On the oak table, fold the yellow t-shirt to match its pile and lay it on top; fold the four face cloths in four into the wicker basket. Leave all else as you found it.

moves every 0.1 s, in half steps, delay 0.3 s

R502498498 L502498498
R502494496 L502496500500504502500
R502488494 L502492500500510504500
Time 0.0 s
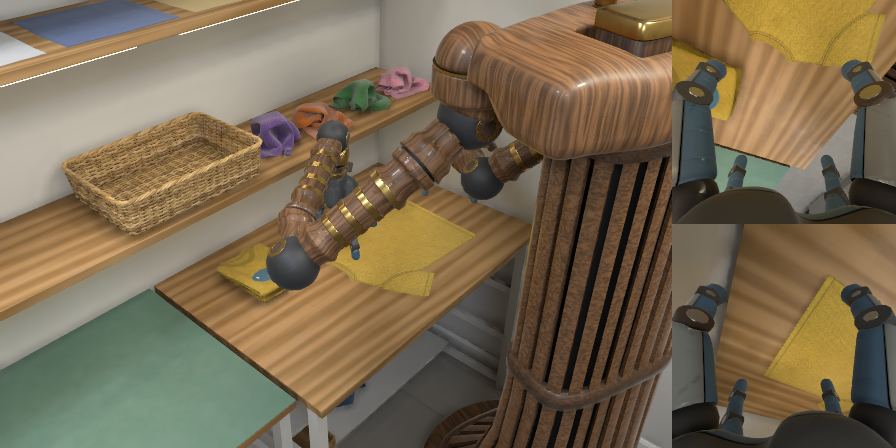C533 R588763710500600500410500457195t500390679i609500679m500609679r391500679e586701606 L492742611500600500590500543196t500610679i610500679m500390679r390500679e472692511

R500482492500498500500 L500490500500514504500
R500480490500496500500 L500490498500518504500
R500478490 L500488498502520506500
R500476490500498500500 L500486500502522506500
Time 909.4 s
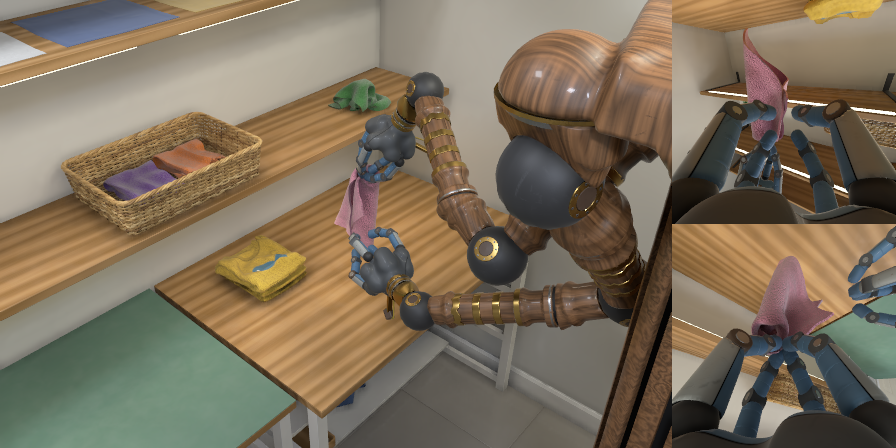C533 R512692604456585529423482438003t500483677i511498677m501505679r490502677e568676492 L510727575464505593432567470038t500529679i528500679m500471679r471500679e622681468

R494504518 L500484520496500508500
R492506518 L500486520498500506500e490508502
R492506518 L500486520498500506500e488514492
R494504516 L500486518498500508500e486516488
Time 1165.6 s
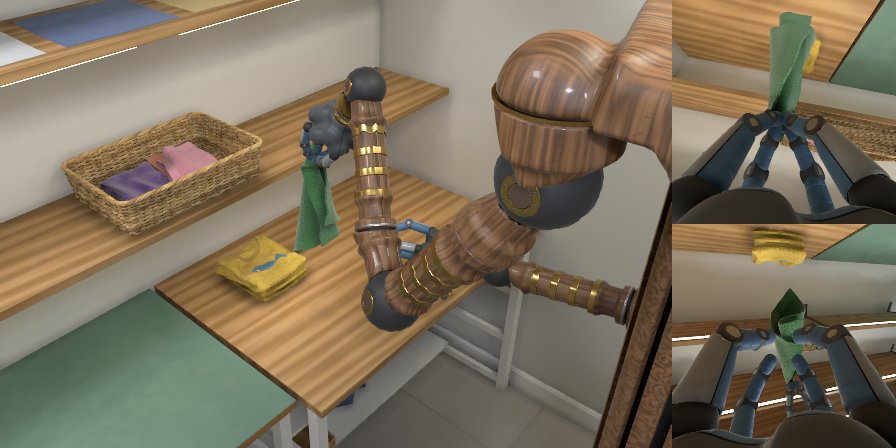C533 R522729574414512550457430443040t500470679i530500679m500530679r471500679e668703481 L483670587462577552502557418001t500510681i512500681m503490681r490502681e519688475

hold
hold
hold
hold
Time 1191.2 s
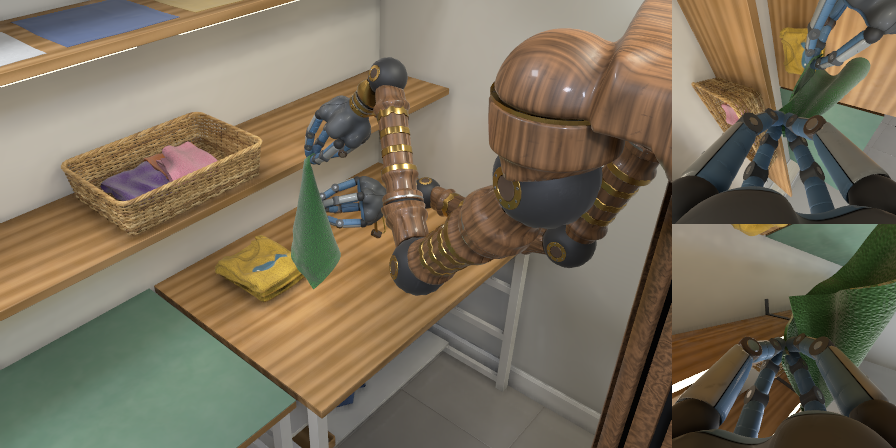C533 R481722611401508494499429429001t500490679i513504680m502511681r490498682e620703537 L481675596442577528581558508000t500510681i513502681m504490681r490502681e533682492

R508496492506500496500 L502502486496510504500
R508494492506502496500 L502500488494512504500
R508498492506502496500 L500502488494512504500
R510498492506502496500 L500504486494512504500
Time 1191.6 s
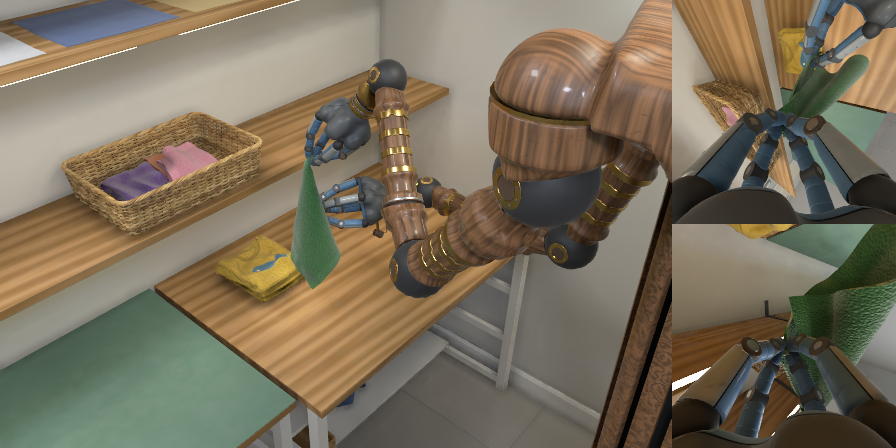C533 R482722611401510494497431428001t500490679i513504680m502511681r490498682e621703536 L482676595442577529580559503000t500510681i513502681m504490681r490502681e532682491

R510498492506502496500 L500504484494512504500
R510496490506502496500 L502504484492514504500
R510496490508502494500 L502504484492514504500
R512496490508502494500 L500504484492514504500
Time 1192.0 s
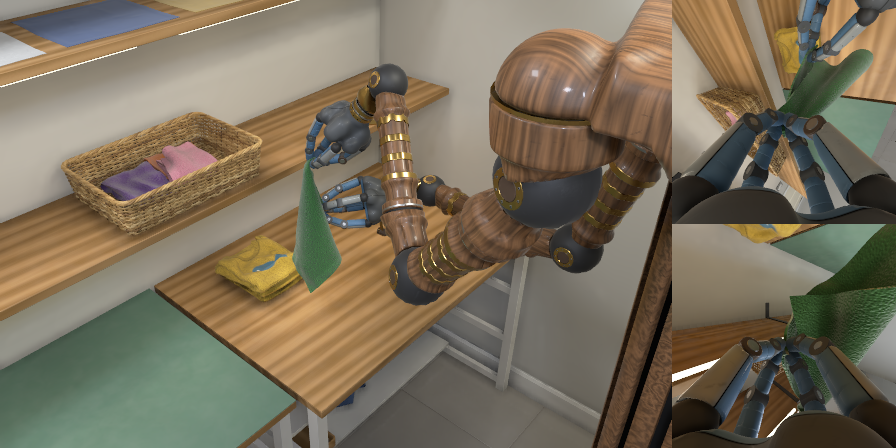C533 R484722610401514496494434425001t500490679i513504680m502511681r490498682e623704534 L482677593443576531578562493000t500510681i513502681m504490681r490502681e532684488

R512496490508502494500 L500504484492516504500
R512496490508502494500 L502504484492516504500
R512496488508502494500 L502504482492516506500
R512498488508502494500 L502506480490516506500
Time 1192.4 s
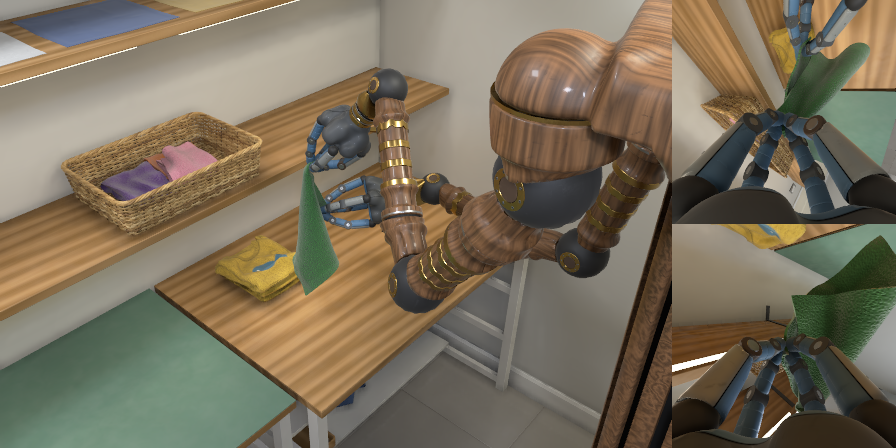C533 R487722608402518498490439422001t500490679i513504680m502511681r490498682e625705531 L482678590444576532575563480000t500510681i513501681m504490681r490502681e531686485

R512498488508502494500 L502508480490518506500
R514496488508502494500 L502506482490518506500e488508480
R514498488510502494500 L502506480490518506500
R514498488510502494500 L502508478490520504500
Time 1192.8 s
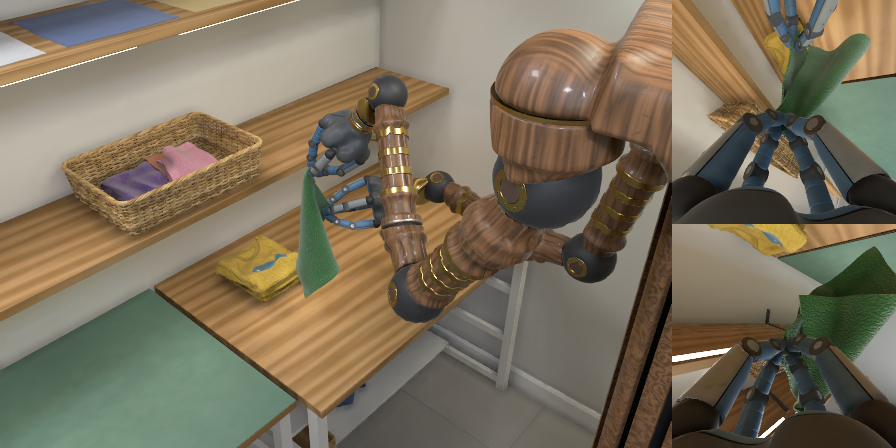C533 R489722607403523501486444418001t500490679i513504680m502511681r490498682e628706528 L483680587445576534569565467000t500510681i513501681m503490681r490502681e531689481

R514496486510502492500 L504510478490520504500
R516498486510502492500 L504506478490520506500
R516496486510502492500 L502508476488520508500
R518496486510502492500 L504510476488522506500
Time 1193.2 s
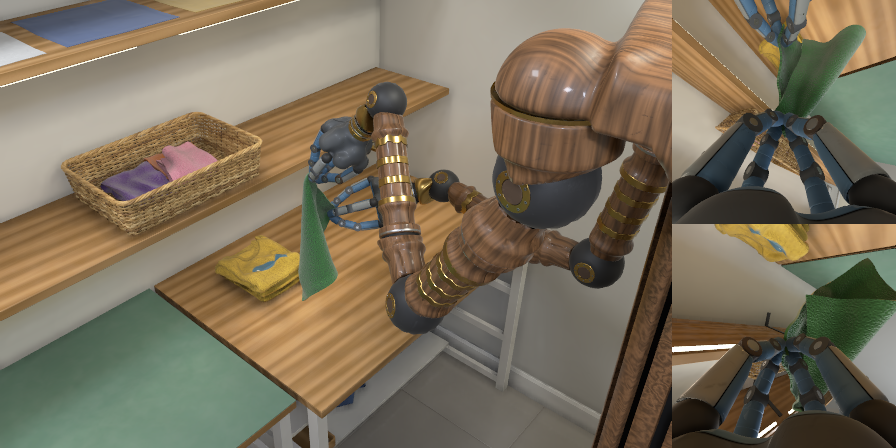C533 R493722605404528505482451415001t500490679i513504680m502511681r490498682e631707525 L483682583447577536560564452000t500510681i512501681m503490681r490502681e530691476

R518498484510502492500 L504510476488522506500
R518498484510502492500 L504510474488520506500
R518496484510502492500 L504510474488522508500
R518498484512502492500 L504512474488522508500
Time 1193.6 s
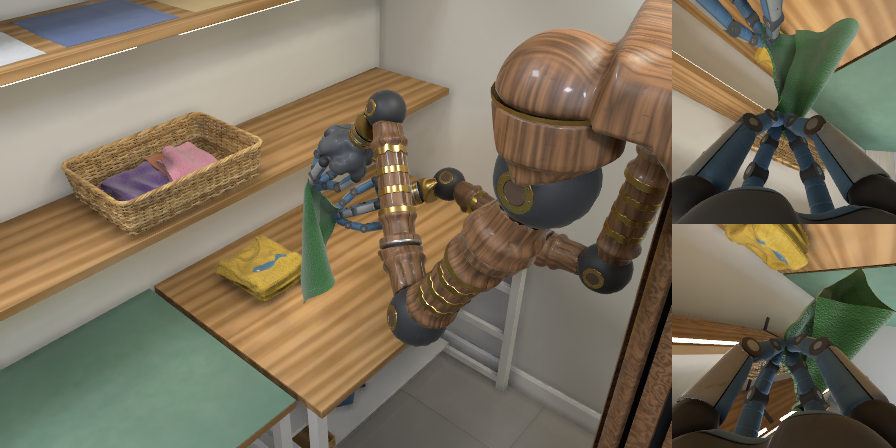C533 R496722602406533509477459412001t500490679i513504680m502511681r490498681e634708521 L484684579449577538547562438000t500510681i512501681m503490682r490502681e530694471

R518498484512502490500 L506512472488522508500
R520496482510500488500 L504512472488522508500
R520496482510500486500 L506514470486524508500
R520498482510500486500 L506514470486524510500
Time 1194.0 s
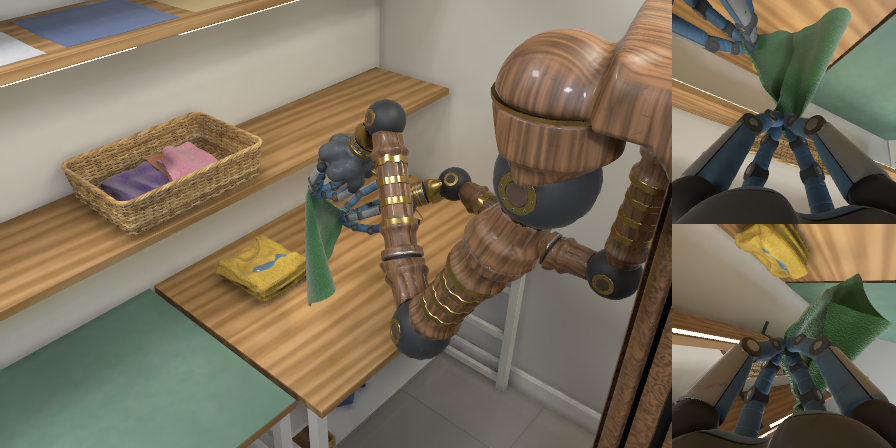C533 R500722599409538513473468409001t500490679i513504680m502511681r490498681e638709517 L485687574451578540532558425001t500510681i512500681m503490682r490502681e531697466

R520498480510500486500 L508514470486524510500
R520496480512498486500 L506514470486524510500
R522496482512498486500 L508514468486524508500
R522498482510500488500 L508516468486524508500
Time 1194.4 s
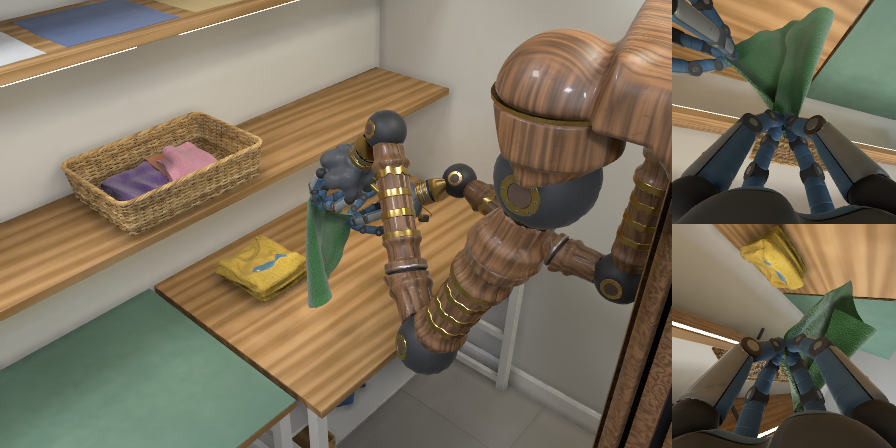C533 R505722596413547516470478407001t500490679i513504680m502511681r490498681e640709514 L486690568453579540514552415001t500510681i512500681m503490682r490502681e533699460

R522498480510500486500 L508518468488524510500
R522496478512500486500 L508516468488522510500
R522498478512500486500 L508516466486522510500
R522498478510500486500 L508516468486524510500
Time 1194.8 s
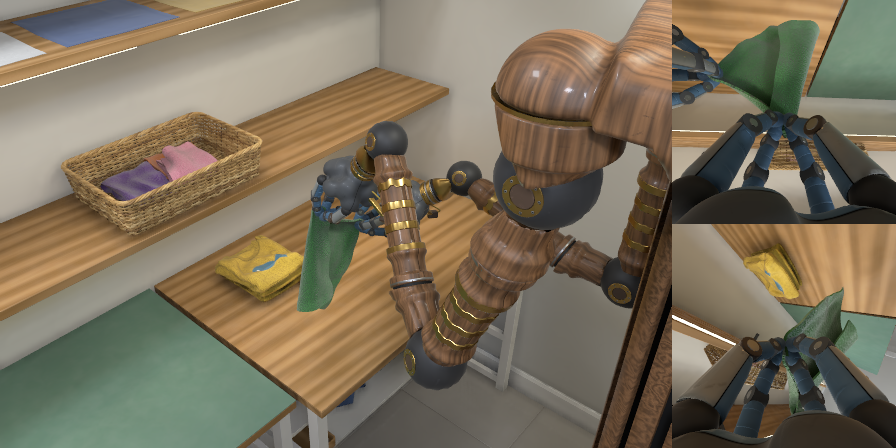C533 R510722592418554520469488406001t500490679i513504680m502511681r490498681e643709511 L487694561455580541494543410001t500510681i512500681m503490682r490502681e536702454

R522498478510498486500 L508518468486524510500
R522498480510498486500 L510516468486524510500
R522498480510500486500 L510516468486524510500
R522498478510500486500 L510516468486524508500
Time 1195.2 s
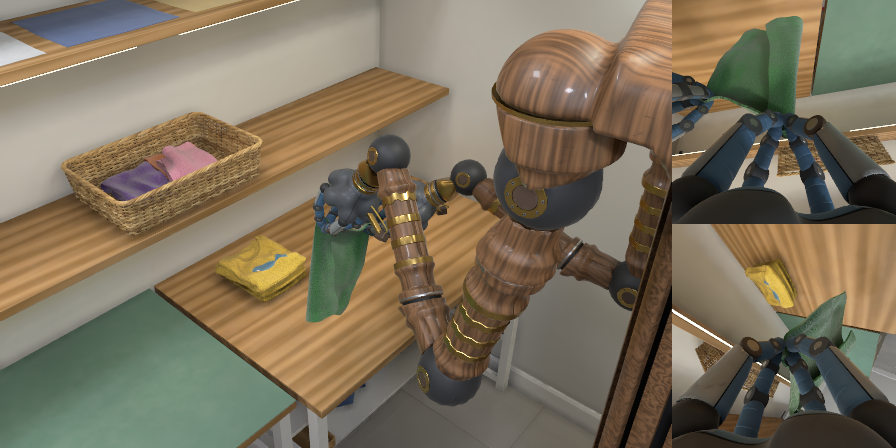C533 R515722588424560525469500405001t500490679i513504680m502511681r490498681e646709508 L489698554457580541474532409001t500510681i512500681m502490682r490502681e541705447

R522498478512500486500 L510516468486522508500
R522498478510500486500 L510516470486522510500
R522498478508498488500 L512516470488522510500
R522498478506496488500 L512516470488522508500
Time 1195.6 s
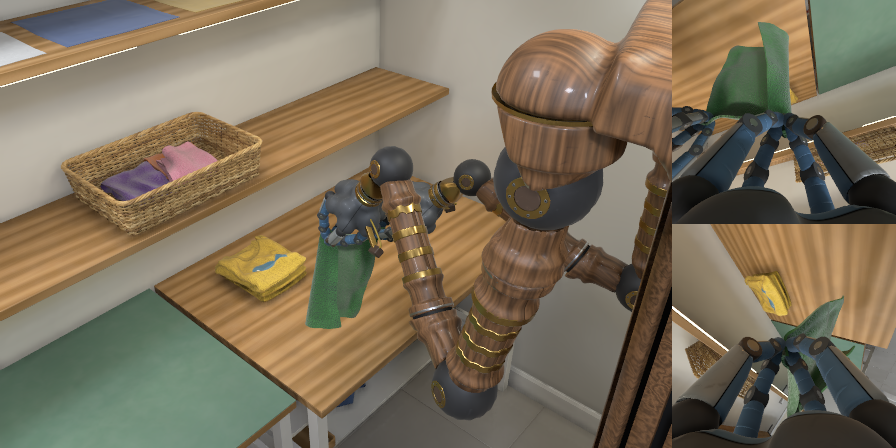C533 R520722584431566529470511405001t500490679i513504680m502511681r490498681e648709505 L491702548459582540456521413001t500510681i512500681m502489682r490502681e547707441

R522498478502496486500 L512516472486524508500
R520498480502496488500 L510514472488524508500
R520498482502496488500 L510514474488522508500
R520498480502496488500 L512514474488520508500
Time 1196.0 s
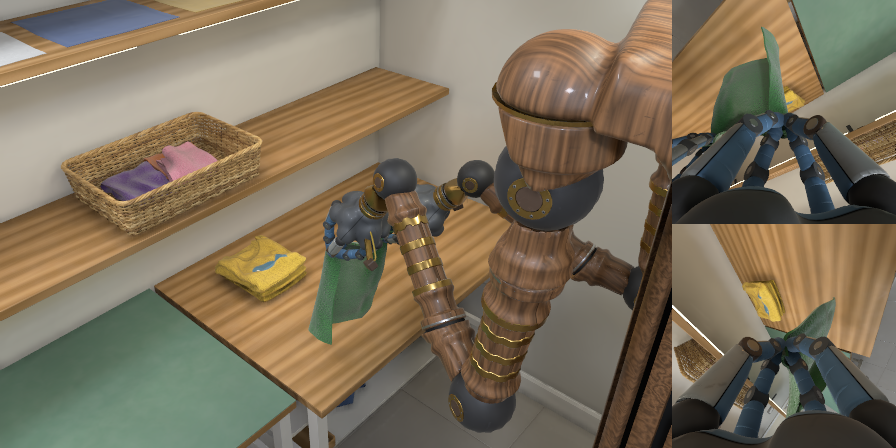C533 R525722579437571532473519406001t500490679i513504680m502511681r490498681e651709503 L493706541460583540440509421001t500510681i511500680m502490682r490502681e553708436

R520496480502496488500 L514514474488520506500
R520498480502498488500 L514514474488522506500
R520498480502498488500 L512514476488522508500i454500460
R520498482502496488500 L510514476490520508500
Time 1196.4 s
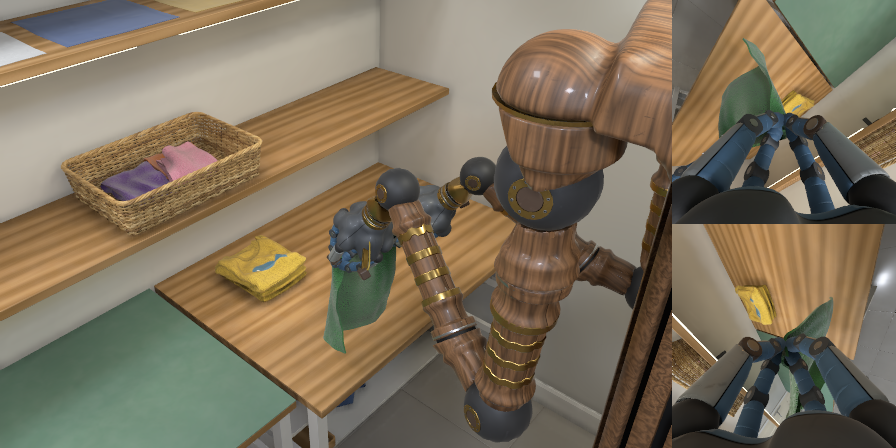C533 R529722575442575531477522405001t500490679i513504680m502511681r490498681e652709502 L495709536462584539427498432001t500510681i511500680m502490682r490502681e559709431

R518500482502496490500 L510512478490518506500
R518500482502496490500 L512510478490518506500
R518498482502498490500 L512510478490520506500
R518498482502498490500 L510512478490518506500
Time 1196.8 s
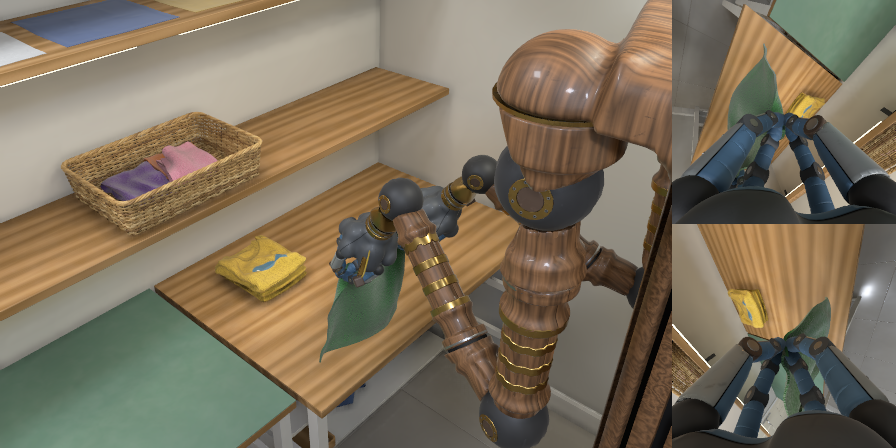C533 R534721571448580531482526405001t500490679i513504680m502511681r490499681e652708502 L498713531463585538417489445001t500510681i511500680m502490682r490502681e564709427

R516498484502496490500 L510512480490518506500
R516498484502496490500 L510510482490516506500
R516498484502498490500 L510510482492516506500
R516498486502498492500 L510510482492516506500
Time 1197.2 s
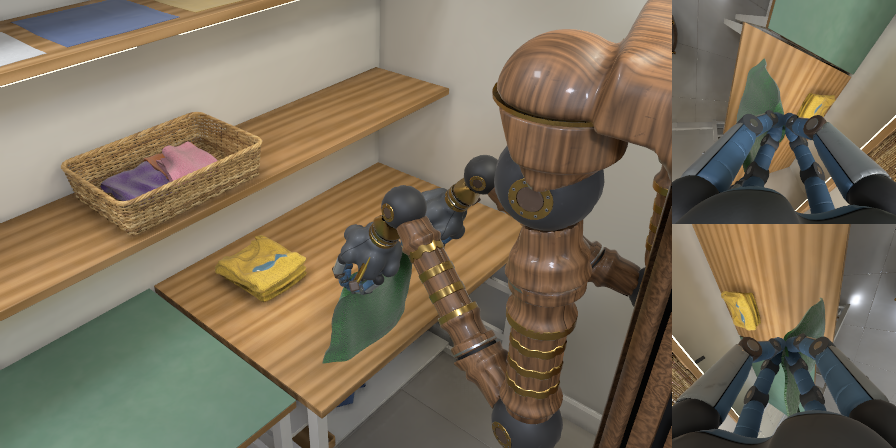C533 R538722567454583532486528405001t500490679i513504680m502511681r490499681e653708501 L500716526465586536411481459001t500510681i511500680m502489682r490502681e569709424

R514498486502498492500 L510508482492514506500
R514500486502498492500 L510508482492514504500
R514500486502498492500 L508508484492514504500
R514498486502498492500 L508506486492514504500
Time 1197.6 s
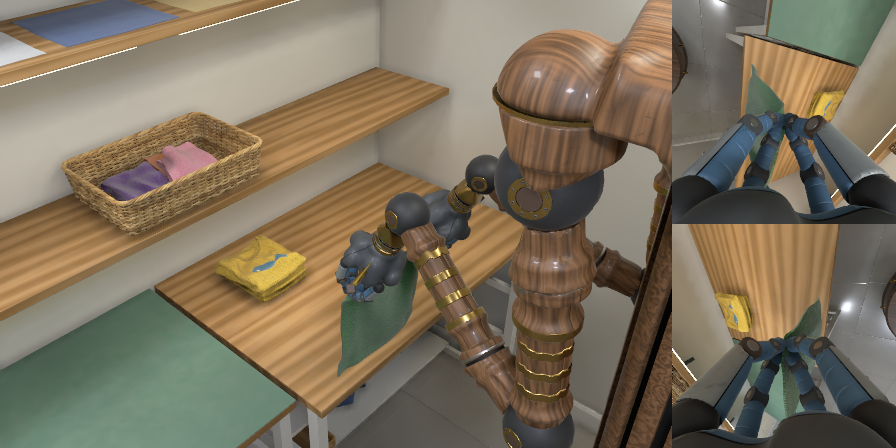C533 R541722564458585532489530405001t500490679i513504680m502511681r490499681e654708501 L502718523465587535408475472001t500510681i511500680m502489682r490502681e572708421

R512498488500498492500 L508506486494512504500
R510498488500498494500 L508508486494512504500
R512498490502498494500 L508508486494512504500
R512498490502498494500 L506504488494510504500
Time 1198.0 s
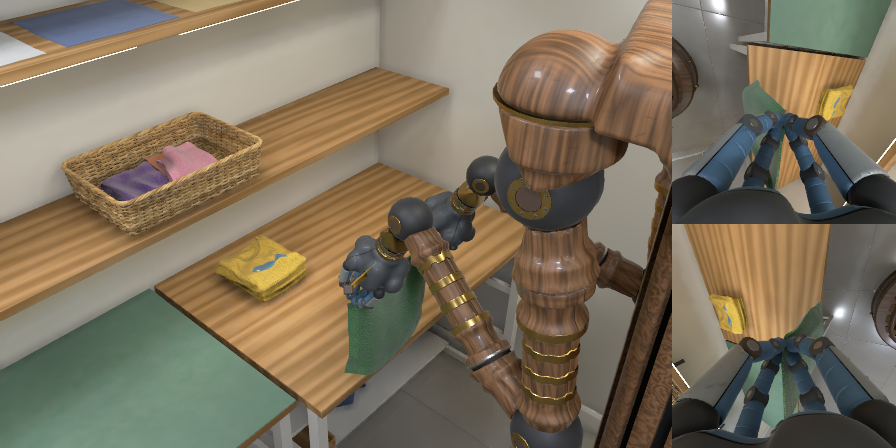C533 R544722562463587533493532406001t500490679i513504680m502511681r490499681e654708501 L504720519466588534406470483001t500510681i511499680m502489682r490502681e575708418

L504502492
hold
hold
R502500500
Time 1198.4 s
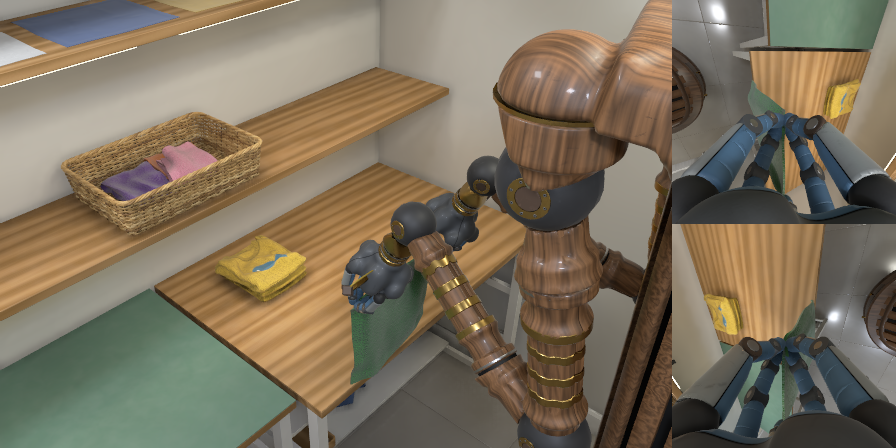C533 R546721559466588533495533406001t500490679i513504680m502511681r490499681e655708501 L505721517466588533406467492001t500510681i511499680m501489682r490502681e577707416

hold
hold
hold
hold
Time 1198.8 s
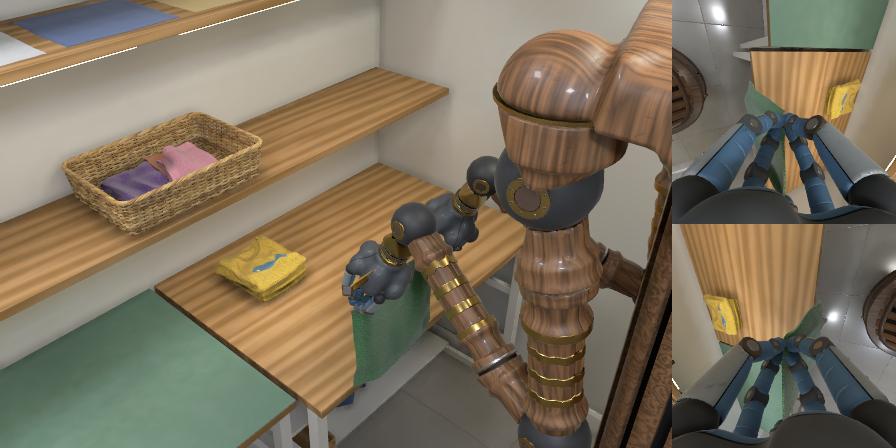C533 R546722560466588533495533406001t500490679i513504680m502511681r490499681e655708501 L505722517466588532406467492001t500510681i511499680m501489682r490502681e577707416

R502508498 L502508498
R502518498 L502518496
R502524498498500498500 L502524496
R504528498 L502526498498502498500
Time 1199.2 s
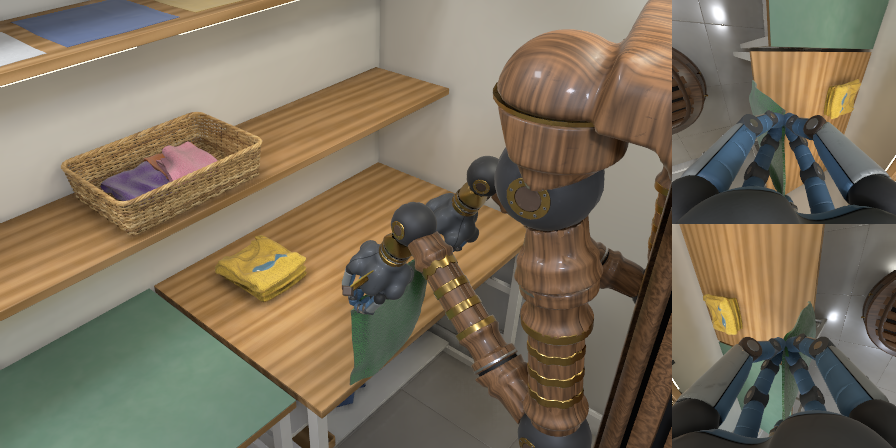C533 R546722560466588533495533406001t500490679i513504680m502511681r490499681e655708501 L505722517466588532406467492001t500510681i511499680m501489682r490502681e577707416

R502530500 L500528500e510500502
R500530500500500498500 L498530500498500498500
R498530502498500498500 L498530502
R496530504498500498500 L496530504
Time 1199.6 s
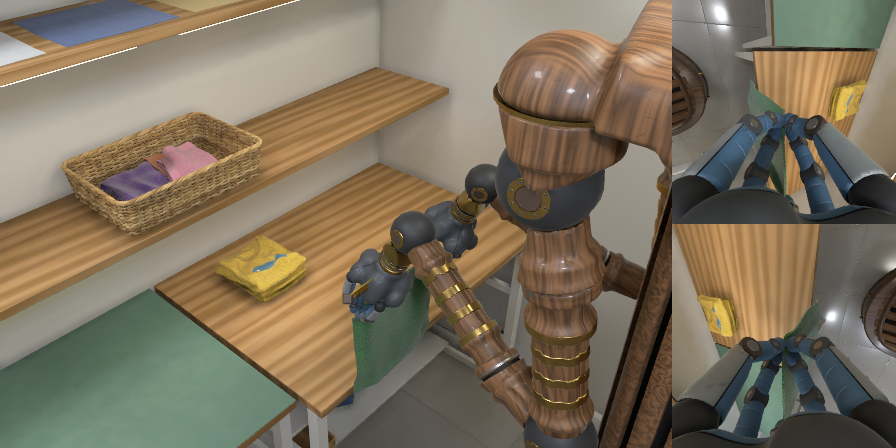C533 R546728559467589532495532405001t500490679i513504680m502511681r490499681e656708500 L505727517467589532406468493001t500510681i511499680m501489682r490502681e579707414

R492530508 L492530508498500498500
R488530512498498498500 L488528512
R482528518498498496500 L482526516498500498500
R478526520498500496500 L478526520498500498500
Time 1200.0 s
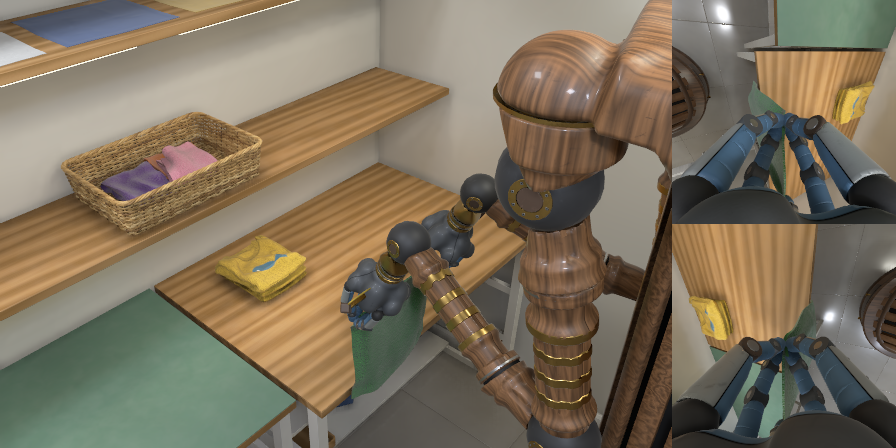C533 R545735560468590531496531405001t500490679i513504680m502511681r490499681e657708499 L504735518468590531405469493001t500510681i511499680m501489682r490502681e580707414

R476524524 L474524522498500498500
R474522526498500498500 L472522524498500496500
R472520528498500498500 L472520526498500496500
R472520528496500498500 L470518528498500498500
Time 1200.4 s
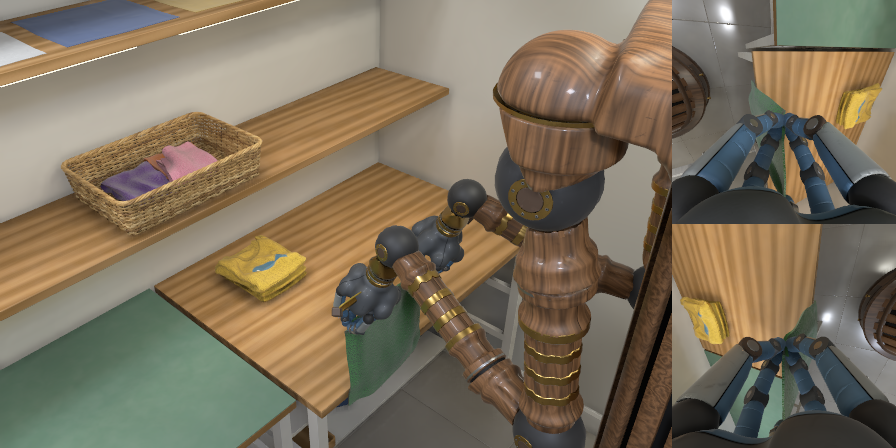C533 R541741565470591529497529404001t500490679i513504680m502511681r490499681e652709502 L500741522470591529405471493001t500510681i511499680m501489682r490502681e576708418

R472518530496500498500 L470518528498500498500
R472518530498500496500 L470518528498502496500
R472520528498500496500 L470518528498502496500
R472520528498500498500 L470520526498500498500
